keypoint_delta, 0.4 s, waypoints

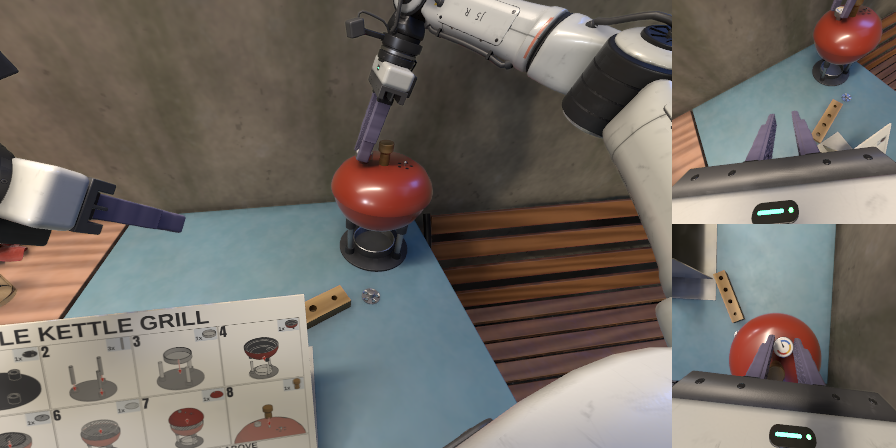R 55 245 530, -27 96 -1, -3 1 100, 35. L -238 232 285, 21 75 63, 95 0 -31, 30. Base. Head -27 40. Camera 516, 0 64 77, 100 0 0

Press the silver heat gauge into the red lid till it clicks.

R496501499503500508501500488 L500501500 B500500500 E500500
